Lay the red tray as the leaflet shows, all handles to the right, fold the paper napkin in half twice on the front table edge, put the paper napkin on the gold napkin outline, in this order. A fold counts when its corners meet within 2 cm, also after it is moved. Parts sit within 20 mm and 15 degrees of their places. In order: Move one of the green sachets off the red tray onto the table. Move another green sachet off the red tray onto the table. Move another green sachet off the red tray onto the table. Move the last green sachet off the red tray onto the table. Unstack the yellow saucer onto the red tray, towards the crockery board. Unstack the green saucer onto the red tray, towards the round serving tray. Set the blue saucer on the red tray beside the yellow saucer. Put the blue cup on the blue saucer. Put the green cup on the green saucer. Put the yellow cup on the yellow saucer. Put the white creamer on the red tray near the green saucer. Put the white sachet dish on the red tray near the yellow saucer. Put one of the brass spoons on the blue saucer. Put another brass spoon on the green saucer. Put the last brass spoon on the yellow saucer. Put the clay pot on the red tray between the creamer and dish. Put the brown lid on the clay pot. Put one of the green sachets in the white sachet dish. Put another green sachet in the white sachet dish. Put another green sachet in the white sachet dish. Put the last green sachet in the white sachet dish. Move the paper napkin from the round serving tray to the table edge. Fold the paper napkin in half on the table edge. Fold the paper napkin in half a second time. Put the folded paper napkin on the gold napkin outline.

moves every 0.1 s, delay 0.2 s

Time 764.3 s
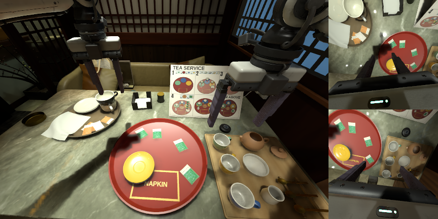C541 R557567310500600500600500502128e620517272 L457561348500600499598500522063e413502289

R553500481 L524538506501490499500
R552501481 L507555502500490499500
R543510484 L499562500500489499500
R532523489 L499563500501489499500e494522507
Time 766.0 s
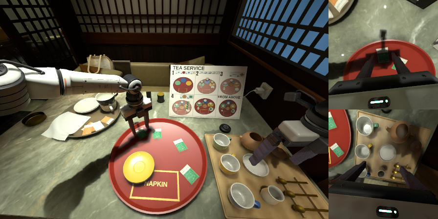C541 R590598298500600500600500502128e637536240 L469622351500600500580500560063e421528300

L499513500
L500509501
L500505500
L499502500500500500477
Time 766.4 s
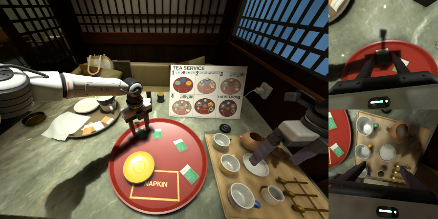C541 R590598298500600500600500502128e637536240 L469627351500600500580500560063e421531300

hold
L500500500
hold
hold
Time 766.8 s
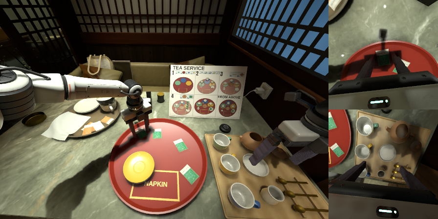C541 R590597298500600500600500502128e637536240 L469628351500600500580500560063e421531300

hold
hold
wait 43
L499498500
L497486498500499500500
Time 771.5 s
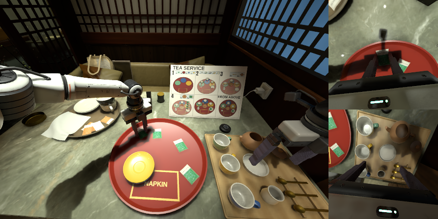C541 R590597298500600500600500502128e637536240 L469628351500600500580500560040e421531300

L493473496500495500500
L489475494500482500500
L485485491500469500500e486483493
L483491489499463500500e486484492
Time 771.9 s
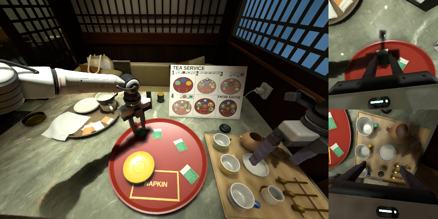C541 R590597298500600500600500502128e637536240 L466619349500600501572499570040e417526298

L482493490499462500500e485486491
L481495490500462500500e484489491
L481497489500462500500
L481498488499461500500e480498490
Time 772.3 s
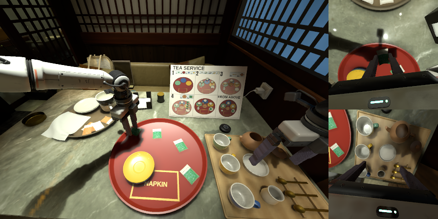C541 R590598298500600500600500502128e637536240 L458616345500600500523500597040e410519294

L481498489499461500500
L481500489500462500500e479502489
L481500489500462500500e479502488
L481500489500462500500e482499488
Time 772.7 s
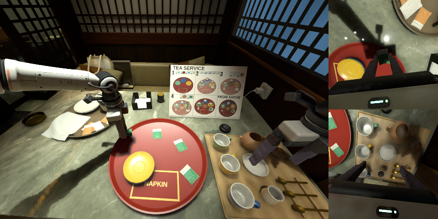C541 R590598298500600500600500502128e637536240 L450615340500600500465500594040e401519290

L481500489500462500500e480503487
L481500489499462500500e480505487
L480500489499461500500
L481500489500461500500e482504486
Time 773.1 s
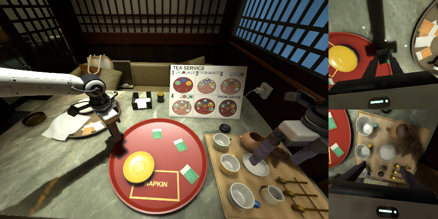C541 R590598298500600500600500502128e637536240 L441615335500600500419500558040e393520284

L481500489500462501500e481508485
L481500489499462500500e485503486
L481500489500462500500e486499485
L481500489500462500500e483506483
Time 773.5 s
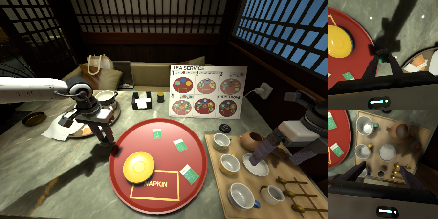C541 R590597298500600500600500502128e637536240 L433615330500600500400500503040e385521278

L481500489499461500500e484509484
L481501489499461500500
L481502489500462501500
L481502489500462501500
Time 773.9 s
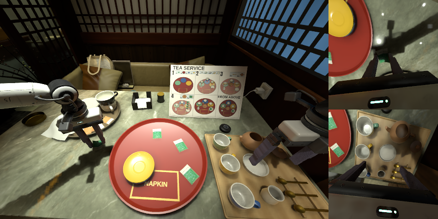C541 R590597298500600500600500502128e637536240 L424615325501600500415500447040e378524270

L481502489500462500500e486509481
L481503489500462500500
L481506488499463500500
L479509489499468500500
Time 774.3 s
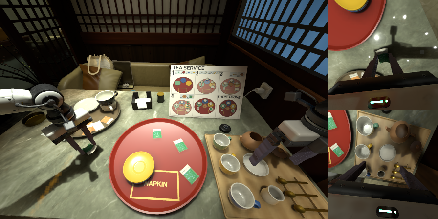C541 R590597298500600500600500502128e637536240 L416616320500600500459500409040e372527262

L479514488500476500500
L485519491500487501500
L492521495e496512495
L497513498500499500500e499509499
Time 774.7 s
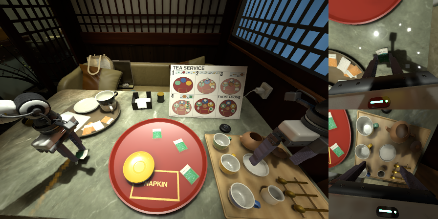C541 R590597298500600500600500502128e637536240 L407622315500600500495500400040e369530256

L499504499
L500499501
hold
hold
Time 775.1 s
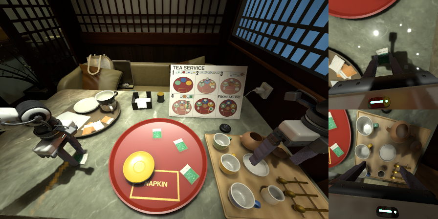C541 R590597298500600500600500502128e637536240 L406625315500600500496500400040e368533255

hold
L500506500
L500511500500500500515
L500508500
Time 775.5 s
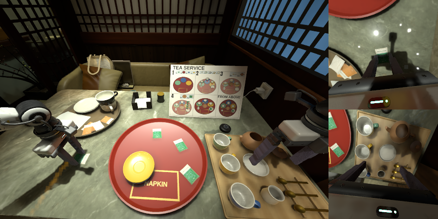C541 R590597298500600500600500502128e637536240 L406626315500600500495500400040e368533255

hold
L500502499
L501500499
L504488499499501500500
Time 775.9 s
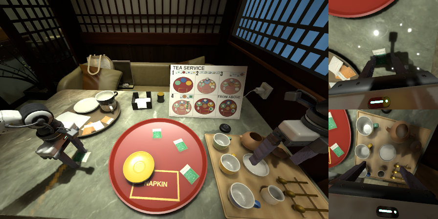C541 R590597298500600500600500502128e637536240 L406628315500600501496501400055e368533256

L512475499500502500508
L530472496500505500500
L547478494500509500500
L556487493499512500500
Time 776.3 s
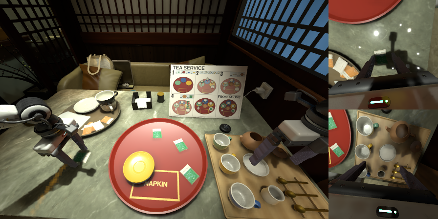C541 R590597298500600500600500502128e637536240 L413619314500600501492501400063e369531257

L558495492499512500500e523488536
L559499493500512500500
L560499493500512499500
L560500492500511499500
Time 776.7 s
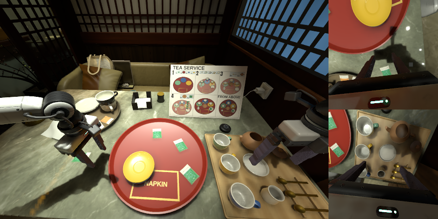C541 R590597298500600500600500502128e637536240 L439616311499600500474500404063e379526272

L559500492500511499500
L559500492500512499500e544496534
L560500493500512499500e549497532
L559500493500512499500e552501528
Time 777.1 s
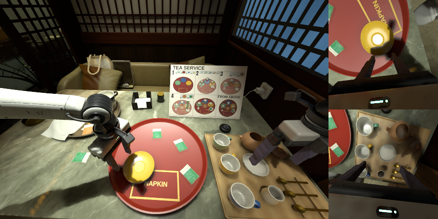C541 R590597298500600500600500502128e637536240 L465616307500600500457500410063e397525288

L559500493500511499500e552502523
L559499493500511499500e554501518
L559500493500512499500e555504514
L559501493500512499500
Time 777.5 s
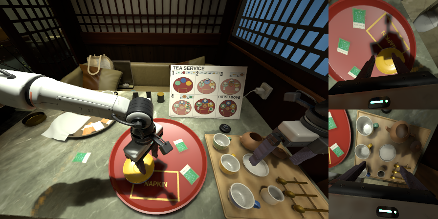C541 R590597298500600500600500502128e637536240 L492616304500600500442500419063e421525299

L557502493500511499500
L551505494501510499500
L542509495501509499500
L528512497501506499500
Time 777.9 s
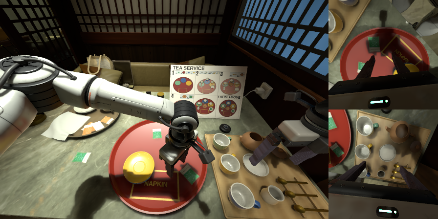C541 R590597298500600500600500502128e637536240 L516617301500600500429499430063e444529302

L515512499500504499500
L506508500
L502503500500501500500
hold
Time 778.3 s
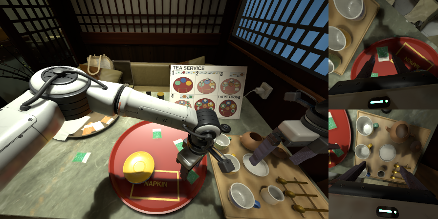C541 R590597298500600500600500502128e637536240 L525622300500600499424500435063e453533301

hold
hold
L500507500
L501513499
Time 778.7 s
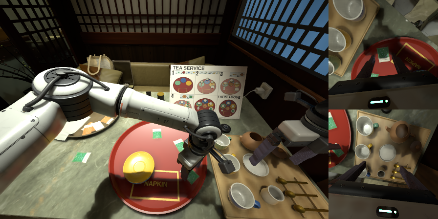C541 R590597298500600500600500502128e637536240 L525622300500600500424500436063e453533301

L501513499500501500500
L501509500
L500505500
L500502500501500500477
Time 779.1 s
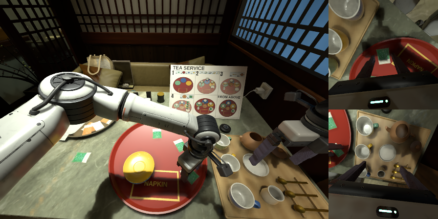C541 R590597298500600500600500502128e637536240 L525627300500600500423500436063e454536301

hold
hold
L500500500
hold
